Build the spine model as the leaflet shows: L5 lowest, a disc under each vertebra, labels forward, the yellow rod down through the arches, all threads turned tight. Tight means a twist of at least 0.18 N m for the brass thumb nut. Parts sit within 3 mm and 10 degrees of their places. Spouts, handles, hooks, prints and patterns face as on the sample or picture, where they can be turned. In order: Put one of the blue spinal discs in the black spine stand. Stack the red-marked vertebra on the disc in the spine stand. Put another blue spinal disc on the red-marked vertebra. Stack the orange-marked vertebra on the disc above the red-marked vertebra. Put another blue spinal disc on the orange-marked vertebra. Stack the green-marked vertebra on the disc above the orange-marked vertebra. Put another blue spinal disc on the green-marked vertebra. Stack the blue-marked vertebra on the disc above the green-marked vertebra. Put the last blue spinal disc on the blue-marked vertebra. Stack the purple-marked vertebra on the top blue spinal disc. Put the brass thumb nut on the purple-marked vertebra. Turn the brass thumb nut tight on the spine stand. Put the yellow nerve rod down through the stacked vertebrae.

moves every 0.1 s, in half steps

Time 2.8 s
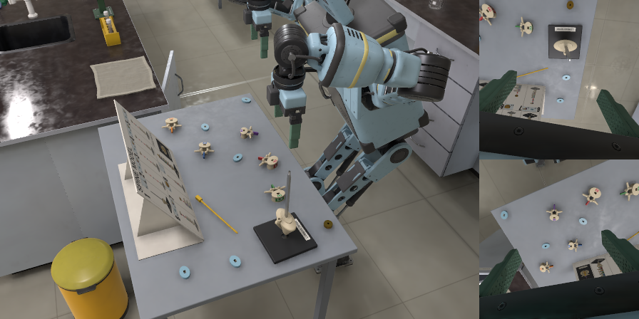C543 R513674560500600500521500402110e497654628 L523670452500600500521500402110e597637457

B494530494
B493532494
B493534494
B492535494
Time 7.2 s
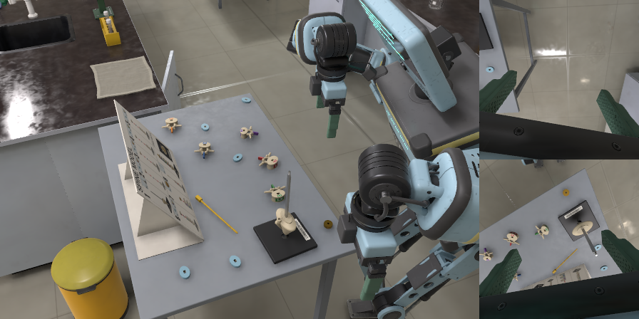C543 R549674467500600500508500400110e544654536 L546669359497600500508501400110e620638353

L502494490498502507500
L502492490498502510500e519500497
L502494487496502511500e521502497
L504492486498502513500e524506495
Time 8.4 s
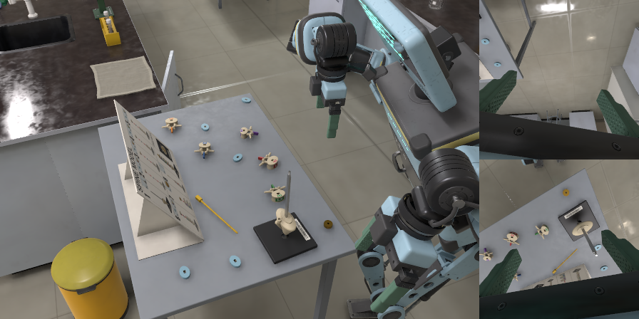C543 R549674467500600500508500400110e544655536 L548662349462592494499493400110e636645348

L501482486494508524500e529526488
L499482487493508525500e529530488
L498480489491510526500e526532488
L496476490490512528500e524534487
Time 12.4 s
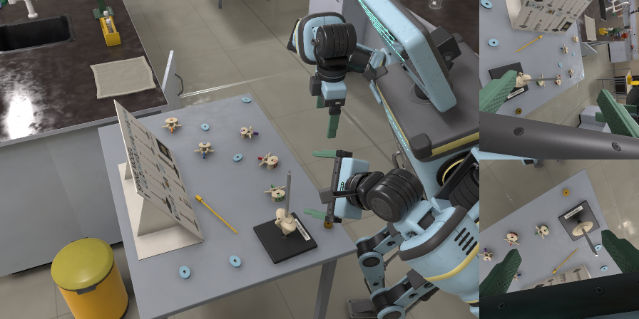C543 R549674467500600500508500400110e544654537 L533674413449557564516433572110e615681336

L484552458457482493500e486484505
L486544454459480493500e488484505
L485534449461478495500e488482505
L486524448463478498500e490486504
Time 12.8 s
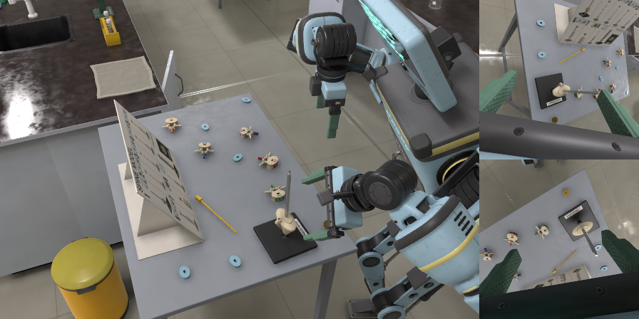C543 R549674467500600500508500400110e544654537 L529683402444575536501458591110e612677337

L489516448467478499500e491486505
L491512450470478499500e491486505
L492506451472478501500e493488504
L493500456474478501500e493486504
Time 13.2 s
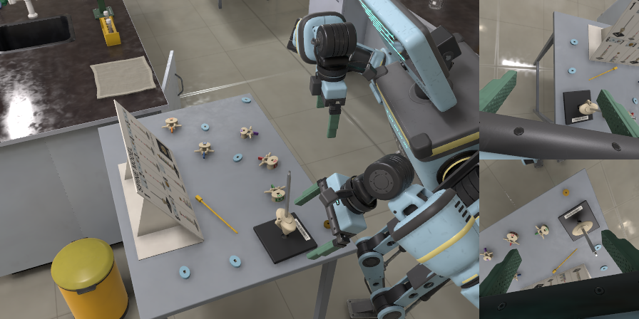C543 R549674467500600500508500400110e544654537 L527685391440579508485479597110e611675338

L494498457477480501500e495486504
L497492460480482504500e500488503
L498492464483482505500e498492501
L499492469484484503500e497490503
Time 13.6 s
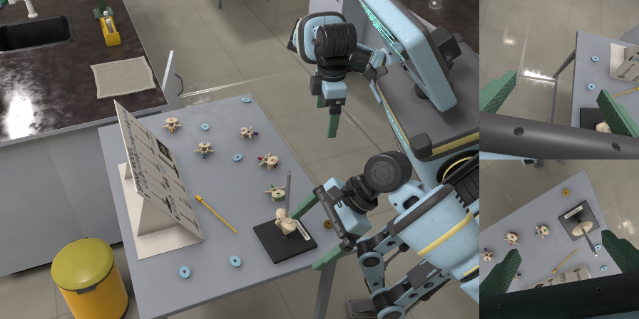C543 R549674467500600500508500400110e544654537 L527683383438577488472492596110e610672338

L499492474487486503500
L500492479490490504500
L501492483491492502500
L501494489493494501500
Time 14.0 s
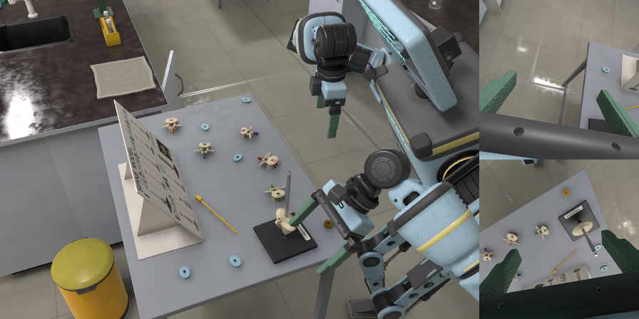C543 R549674467500600500508500400110e544654537 L527682378438575478465499594110e610671339

L501496492496494501500
hold
hold
R496514511502486496460 L488516508500500500460
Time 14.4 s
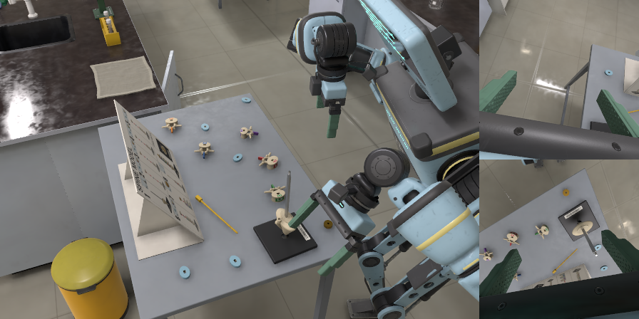C543 R549674467501600500510500400110e544654537 L527682378438574475463500593109e609671339

R493530525502472493460e492512528 L473532515500500500460
R488538532502466490460e495508539 L460546524500500500460
R488536532502466490467e496508535 L455552531500500500468e464492513
R489536530504466489500e495512531 L449562536
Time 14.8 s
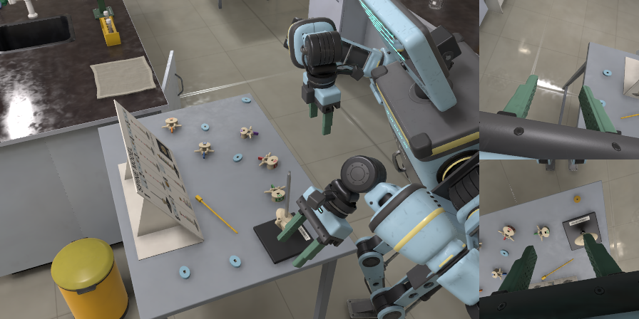C543 R547682474507600503534500406061e543656544 L518692384438574475463500593055e603670341

R491536529504466489500e497510530 L441568539
R489536530505466490500e500504527 L438572541500498500500
R489536533506466492500e500504524 L435570544
R489536533506466492500e500504521 L435570544
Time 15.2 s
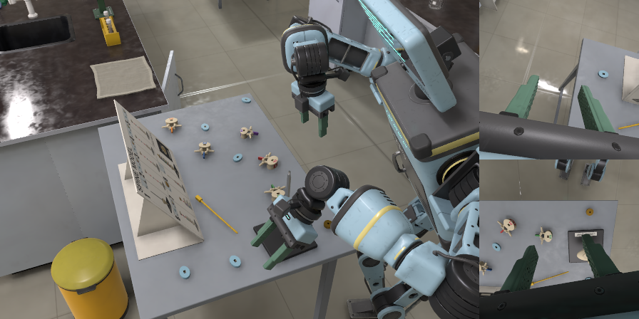C543 R545691481513599509558500418061e542658550 L504708393438575474462500592055e589671347

R489534530506466492500e503498521 L433568542
R488536532506466492500e502500517 L432568541500498500500
R486536533506466492500e503498519 L431566542
R486536533508466493500e503496513 L429566543
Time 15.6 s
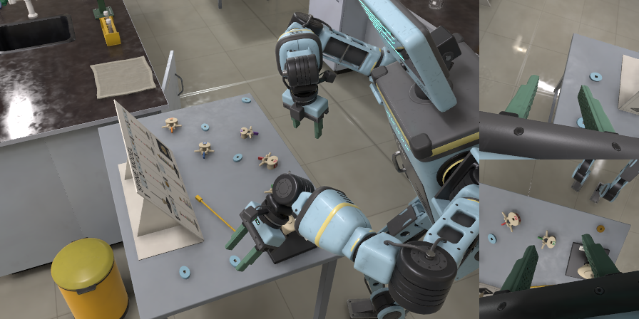C543 R542699488515597518577500436061e543658554 L489723402439575474461500592055e574674357

R488534532509466495500e505492512 L429562541
R488536532509466495500e505494514 L428562539
R488534532509466495500e505492512 L428560539500498503500
R486536533509464495500e505492509 L425562539
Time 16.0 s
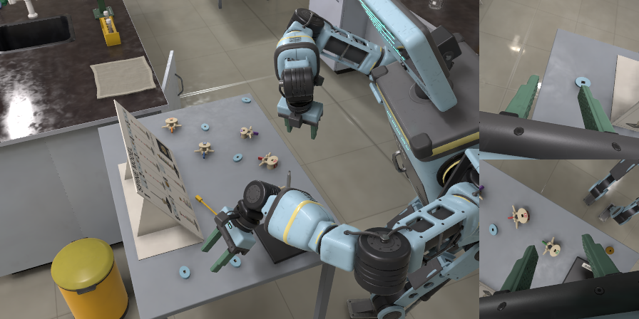C543 R539706495513595528591500459061e544657556 L473737411439574473460500592055e561680370

R485536532510464496500e507488508 L424560537
R485536532509466498500e505490503 L430558532
R487532530509466498500e507488505 L439552527
R487536530509466498500e507488505 L455548521
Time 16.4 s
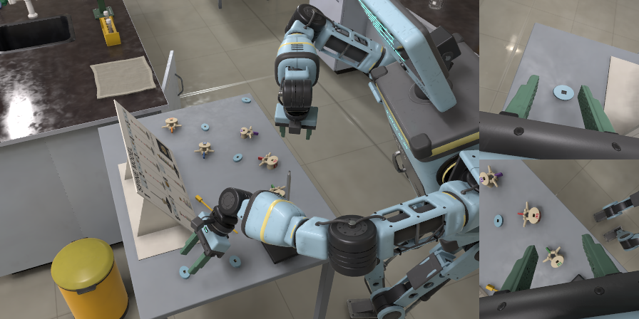C543 R536715502506592538599500485061e545654558 L458750418438574473460501592055e552689385

R485534532510466499500e507486502 L468540515
R485534532511466501500e502496506 L483522505
R484536530511466501500e497510508
R484538530508466501500e495516512
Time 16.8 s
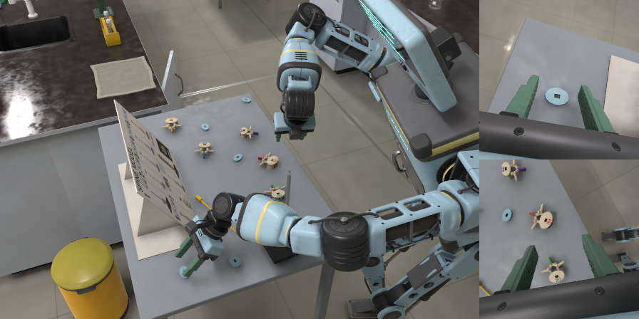C543 R533723509495589545599500511061e545654559 L455754419438574473460500592055e550693391

R485536529508466501500 L500500500
R484536530510466502500
R482536529511466504500
R484536527510466505500
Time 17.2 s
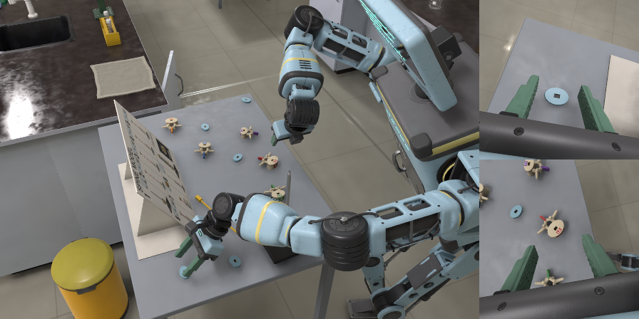C543 R529731516481585548593500537061e544657562 L455754419438574473460500592055e550693391

R484538527510466505500
R484536527508466503500
R483536526510466505500
R484538524508466506500
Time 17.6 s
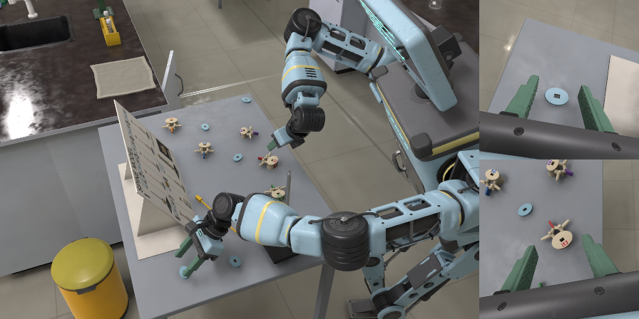C543 R525739522465581547580500560061e544661566 L455754419438574473460500592055e550693391

R486540523508466506500
R484540522507466508500
R485540519507466508500
R486540515507468508500
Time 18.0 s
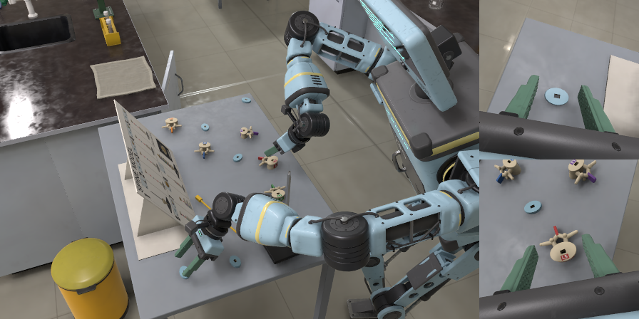C543 R522748526449576540562500579061e544665570 L455754419438574473460500592055e550693391

R489538509507470508500
R495524504504480505500
hold
R500500500
hold
L500502500
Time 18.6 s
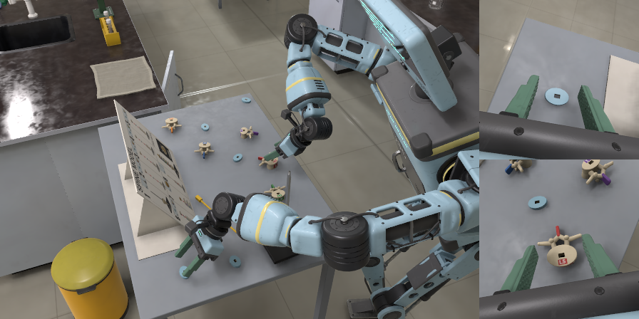C543 R521752527443574535552500585061e544668571 L455754419438574473460500592055e550693391

L498512501502502499500
L495522504
L495528504500502500500
L495526504
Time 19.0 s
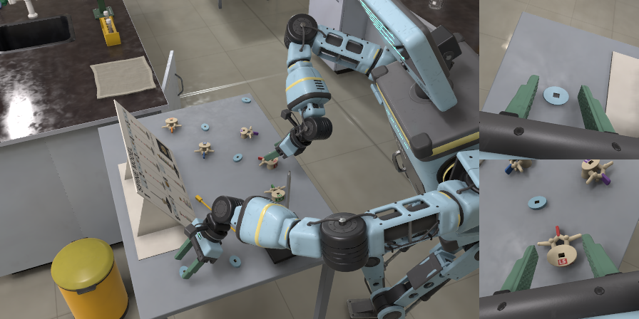C543 R521752527443574535552500585061e544668571 L454758420438574474461500592055e550695392

L497516503500502500500
L498506501
L499512498
L500524500
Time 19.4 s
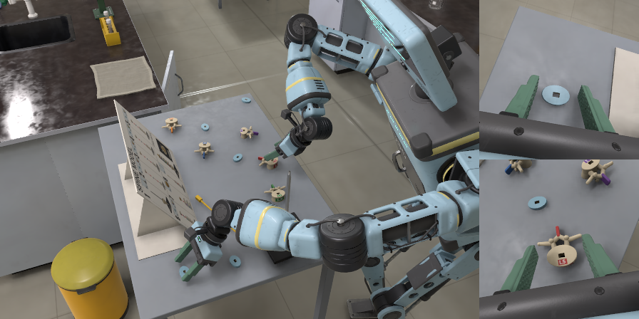C543 R521752527443574535552500585061e544668571 L454761420438574475462500593055e550697393

L500524500
L502518499
hold
hold
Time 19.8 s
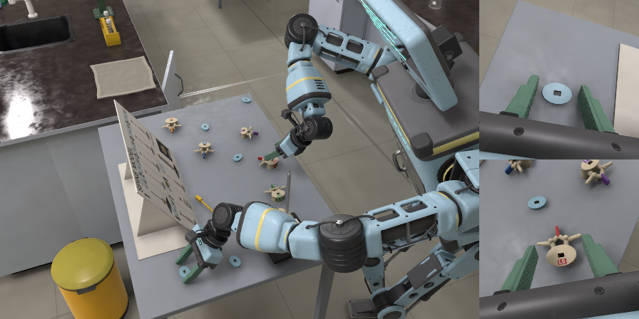C543 R521752527443574535552500585061e544668571 L454764420437574474462500593054e550699394

hold
L500508497
L500506497502500499460
L500506497502500499460
L500506497502500499460
hold
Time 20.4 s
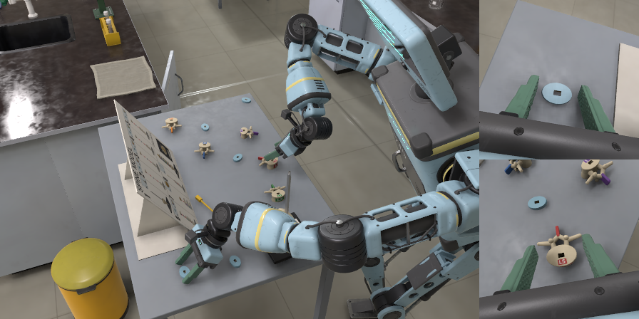C543 R521752527443574535552500585061e544668571 L454764420438574474462501593047e550699394

hold
L498506501502500499460
L498502504
L500488503
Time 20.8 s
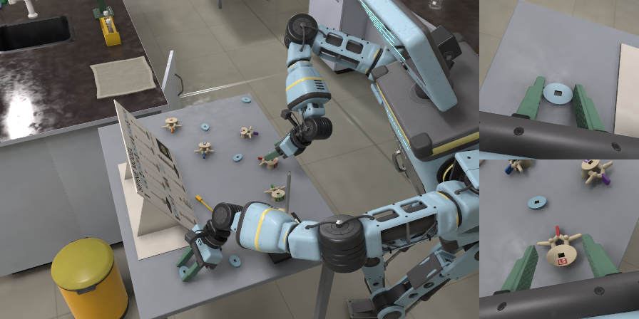C543 R521752527443574535552500585061e544668571 L454764420438574474462501593039e550699394

L501470502
L504450499501500502500
L513440502
L527430506
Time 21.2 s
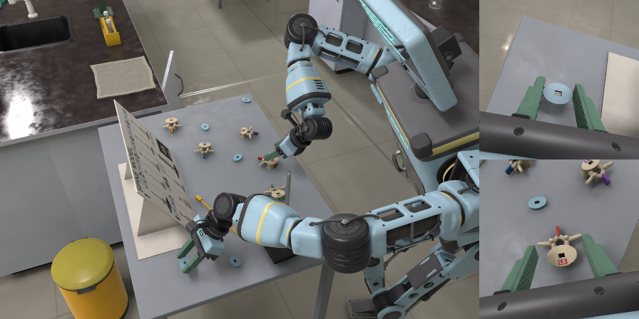C543 R521752527443574535552500585061e544668571 L456752420438574475462500593039e550694390

L542424511
L553420518e515444466
L557420522499498498500e514446474
L558420527e512446484
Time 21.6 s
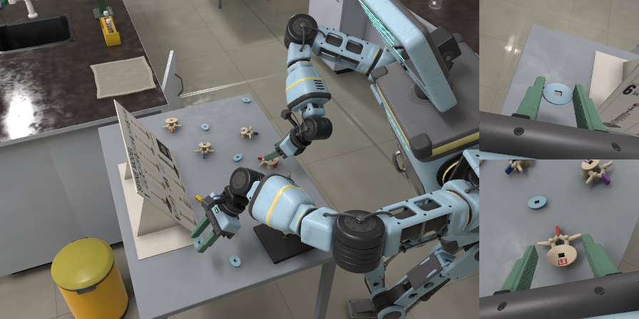C543 R521752527443574535552500585061e544668571 L468735425438574474462500592039e553683383

L558420529
L557424532
L559426537
L561428540500498500500
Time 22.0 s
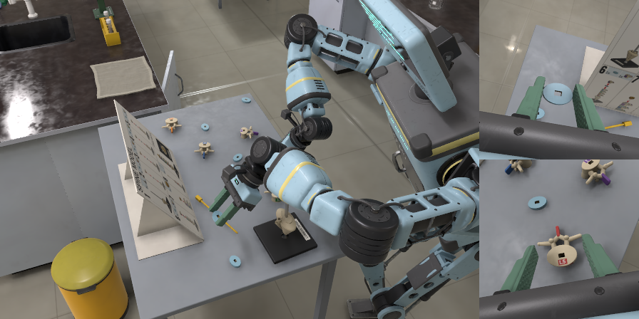C543 R521752527443574535552500585061e544668571 L481718432438574474461500592039e556672381

L564430540
L568436539
L574440539e511454509
L578446538
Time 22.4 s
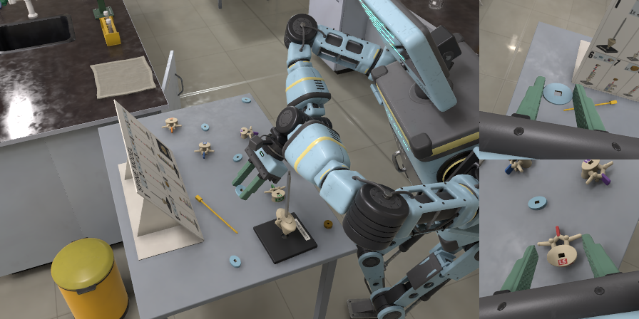C543 R521752527443574535552500585061e544668571 L496704440437573474461500592039e558663382

L583452534
L579464527500498497500
L575470522
L565480517e515462511
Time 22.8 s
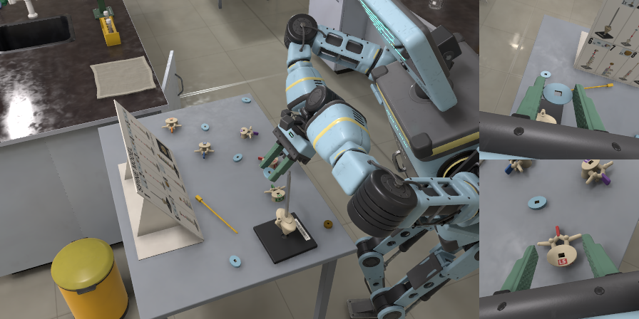C543 R521752527443574535552500585061e544668571 L513696446438574473460500592039e560656384

L553486512e521454508
L529494506500498500500e512472505
hold
hold
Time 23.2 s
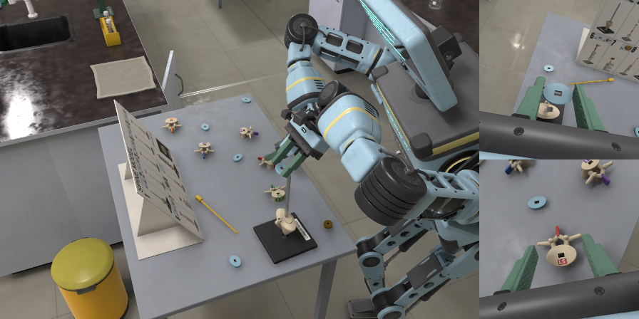C543 R521752527443574535552500585061e544668571 L519695447438574473459500591039e563650385

hold
hold
hold
L522496504500502500500
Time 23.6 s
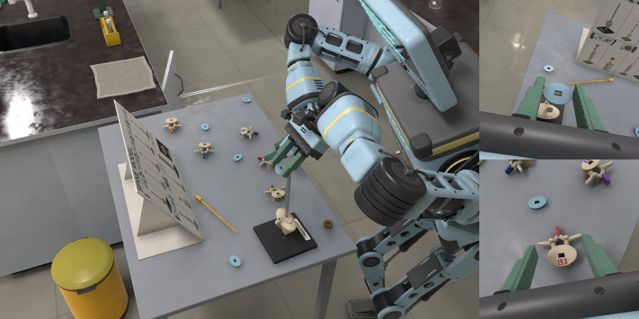C543 R521752527443574535552500585061e544668571 L519695447438574473460500591039e563650385

L539496508
L529500506
L510506502
L500510500
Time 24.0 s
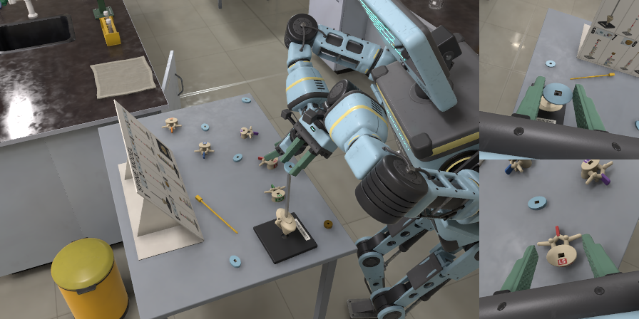C543 R521752527443574535552500585061e544668571 L524695448438574473460500592039e563649386

L500512500
L500512500
L500514500
L500516500
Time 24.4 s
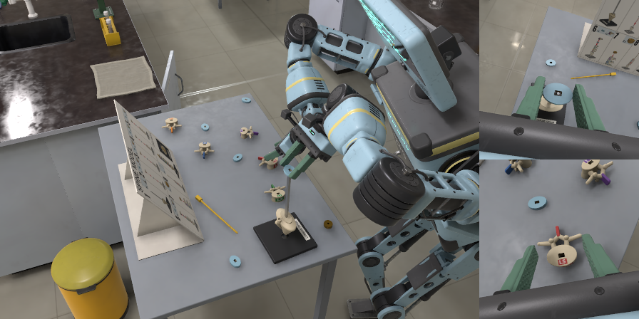C543 R521752527443574535552500585061e544668571 L524698448438574473460500592039e562651386

L500518500
L500520500
L500522500
L500528500
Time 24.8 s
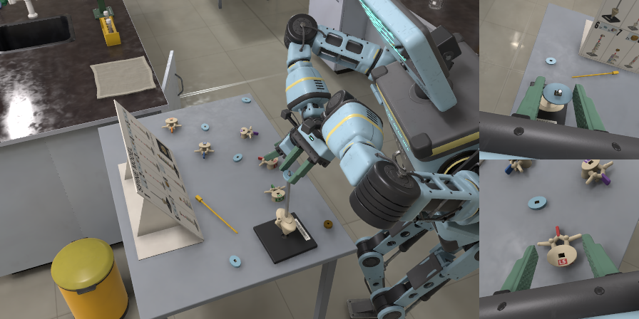C543 R521752527443574535552500585061e544668571 L524702448438574473460500592039e561653386

L500538500e493512504
L500550500
L500558500
L500568500
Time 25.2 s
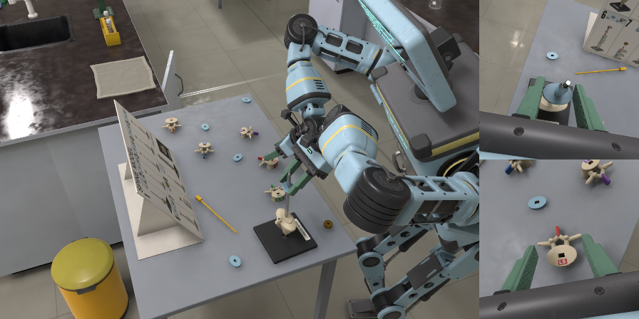C543 R521752527443574535552500585061e544668571 L524714448438574473460500592039e559657387

L500574500
L500574500e482536510
L500570500e484534506
L501558502e486534505
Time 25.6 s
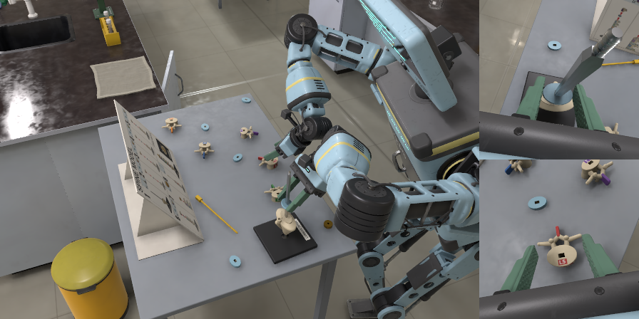C543 R521752527443574535552500585061e544668571 L524730448438574473460500592039e554666389

L500548500e490524506
L502538499
L500528500
L500526500
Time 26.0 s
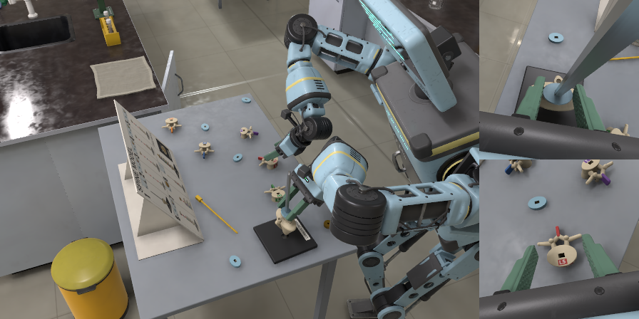C543 R521752527443574535552500585061e544668571 L524738448438574473460500592039e553670390

L500524500
L500514500
L500504500
L500504500502500499500
hold
R500504500
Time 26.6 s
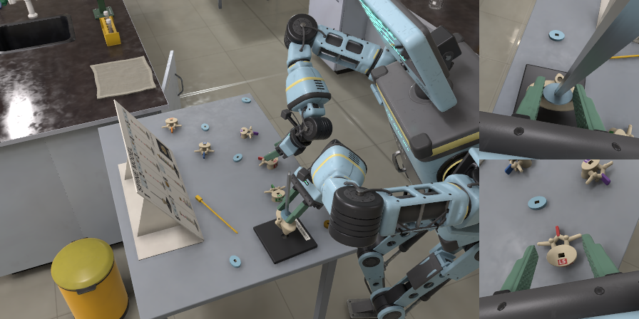C543 R521752527443574535552500585061e544668571 L524740448438574473460500592039e552672391

R499518498
R497534497
R496536498e491540505
R497532500e494544511
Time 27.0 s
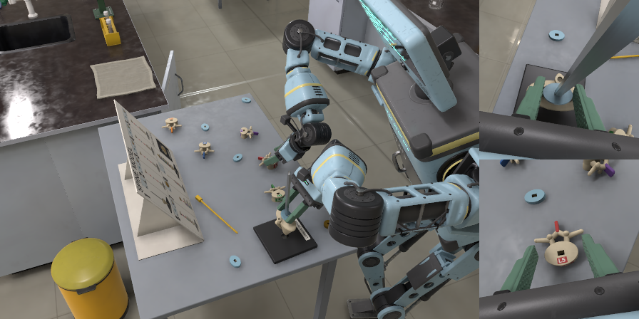C543 R521758526443574535552500585061e542673571 L524740448438574473460500592039e552672391

R500524500e496534511
R500516500e497516500
R499508498e498506501
Re499502498
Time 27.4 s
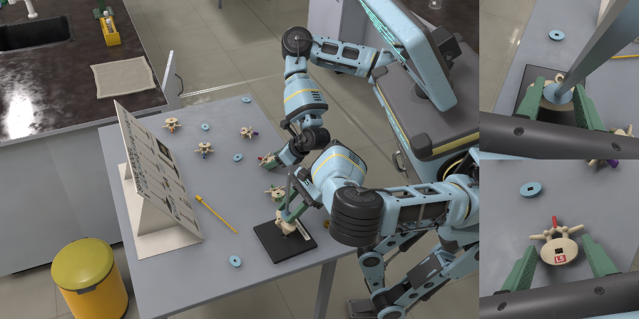C543 R521762526443574535552500585061e541679571 L524740448438574473460500592039e552672391

hold
hold
R500500500500498500460 L500504500502500499511
R500500500500498500460
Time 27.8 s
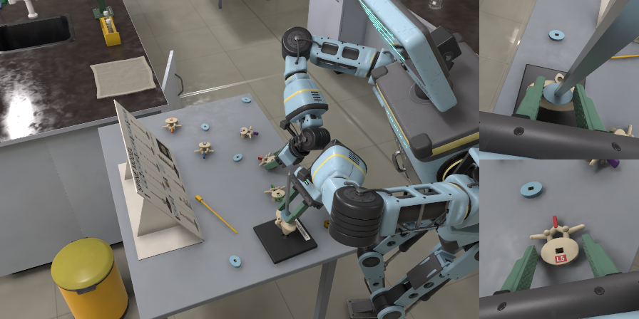C543 R521762526443574535552500586056e541678571 L524740448438574473461500592043e552672391

R498500501500500500460
R500500500500502500490
R500500500500500500490 L503502497
R499500498500500500490 L513488502
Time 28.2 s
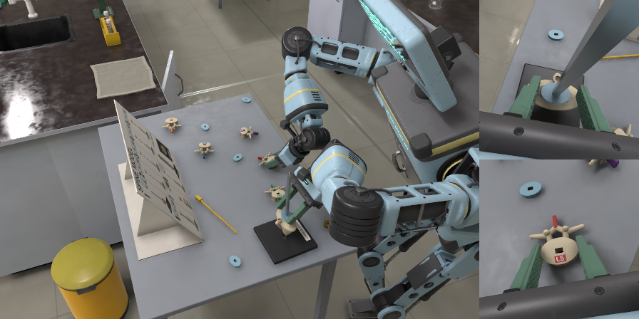C543 R521762527443574535552500585045e541678571 L524740448438574473461500592050e552672391

L528470510
L537452521
R501500502e500498500 L533444529e502458530
Re501500502 L511436549e508432552
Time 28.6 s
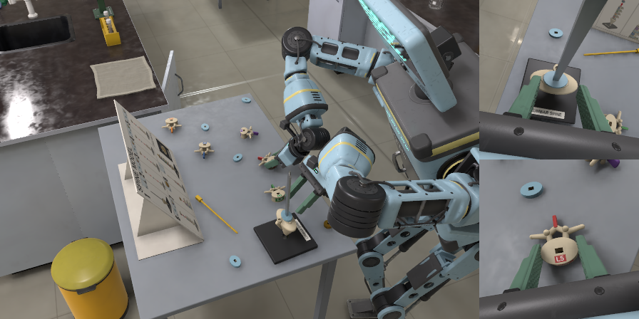C543 R520762526443574535552500585045e541678571 L531731452438574473460500592050e552667394

L483432565e506438561
L460432570e504458553
R500498500 L449434563500500500493e504470547
R500484500 L442432556500502500500
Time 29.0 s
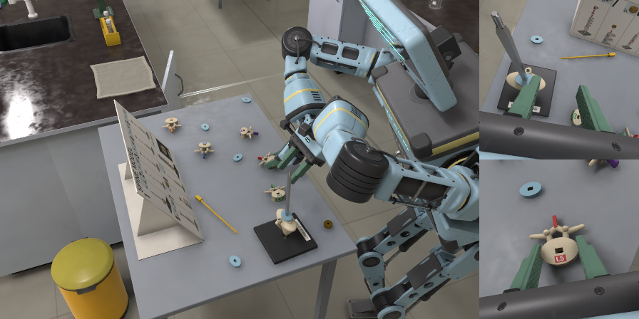C543 R521762527443574535552500585045e541678571 L524716467439574473460500592045e553656407

R499466498 L437430550500504500500
R499452493500496500500 L431430539500514500500
R497444484500488500500 L424432529501524502500
R490436464500480500500 L418434513501532502500
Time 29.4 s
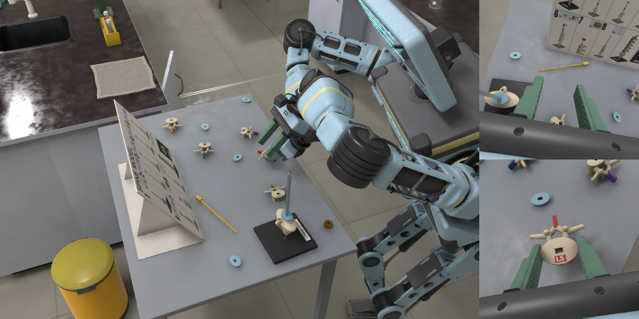C543 R520752525441574532548500587045e543672573 L509700476437575479469501595043e555652411

R484432445500474500500 L417440496500536503500
R483430429500470500500 L414456472500538503500
R485430422500468500500e507450475 L418474455501538502500
R490430421500466500500e510450475 L431500436500536500500
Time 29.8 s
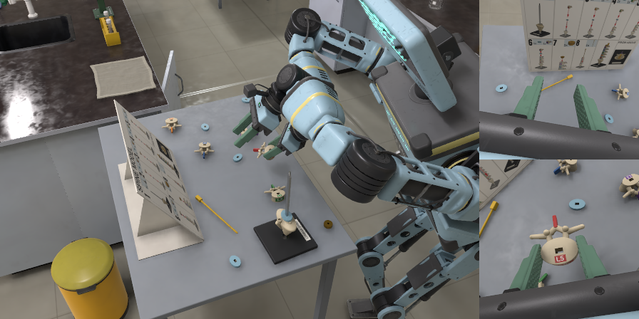C543 R517737511435574519528500596045e545662570 L491690471433574497496500600043e555654401

R494428420500466500500 L445522425500536500500
R497430420500466500500 L461544422501536502500
R500428421500466500500 L475558426500538503500e523548408
R504426425499468498500 L488570431498538501500
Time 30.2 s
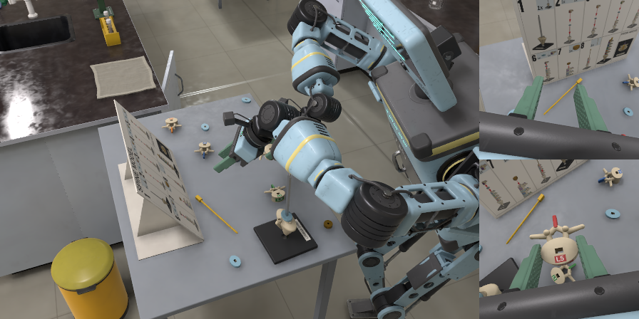C543 R516721493433574502503499600045e547653565 L481699455435574516524500597043e558664381

R506426428499468498500 L497576439500536500500
R509426428500466500500 L504582444500536500500
R510424430500466500500e515468484 L509586447500536500500
R511428437498470501500e515470487 L514588453500536500500
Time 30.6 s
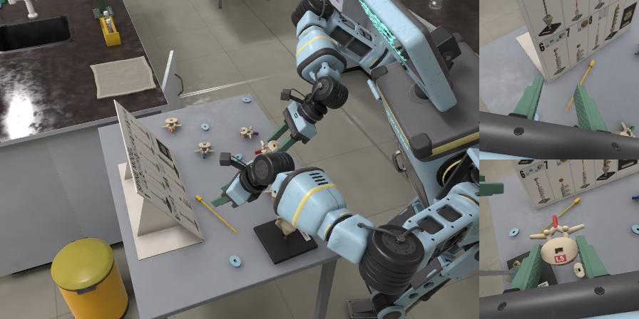C543 R518704478435574485478499597045e550646561 L482717442442574533550500587043e565677366

R512434444498472501500e511480488 L516590457500536500500
R509446455500476500500e508486491 L520594462500536500500
R505458466500482500500 L521594466500536500500
R504476480 L520588472498534501500
